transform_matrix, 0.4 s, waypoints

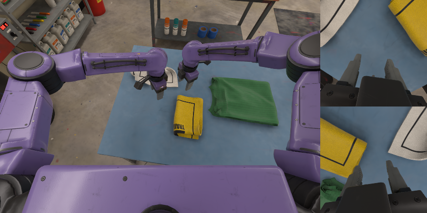R 552 -127 939, 2 0 -100, 87 49 2, 54. L 484 16 962, 2 0 -100, -89 -45 -2, 54. Base. Head 0 63. Camera 113 1 1536, 45 0 -89, 0 -100 0
right matrix: -0.495 0.869 0.021 0.552 0.869 0.495 0.003 -0.127 -0.008 0.019 -1.000 0.939; gripper: 0.054
left matrix: 0.452 -0.892 0.018 0.484 -0.892 -0.452 0.002 0.016 0.006 -0.017 -1.000 0.962; gripper: 0.054
base: 0.000 0.000 0.000
head: 0.000 1.100

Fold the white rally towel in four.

right matrix: -0.009 0.999 0.051 0.594 1.000 0.009 -0.004 -0.098 -0.004 0.051 -0.999 0.924; gripper: 0.050
left matrix: 0.000 -0.999 0.053 0.593 -1.000 0.000 -0.004 0.107 0.004 -0.053 -0.999 0.952; gripper: 0.052
